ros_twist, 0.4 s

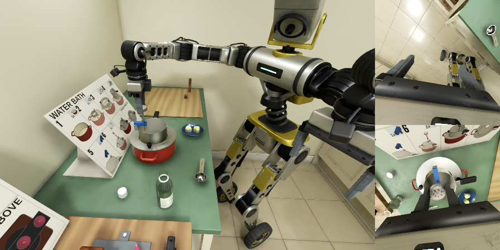R 574 -152 212, -1 -2 -100, -42 -91 2, 36. L 300 355 261, 0 0 -100, 0 -100 0, 110. Base. Camera 673 460 530, -37 -75 -55, -91 42 3

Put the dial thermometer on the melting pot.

right_twist: {linear: {x: 0.000, y: -0.001, z: -0.119}, angular: {x: 0.00, y: 0.00, z: 0.00}}
right_gripper: {position: 0.026}
left_twist: {linear: {x: 0.000, y: 0.000, z: 0.000}, angular: {x: 0.00, y: 0.00, z: 0.00}}
left_gripper: {position: 0.110}
cmd_vel: {linear: {x: 0.000, y: 0.000}, angular: {z: 0.000}}
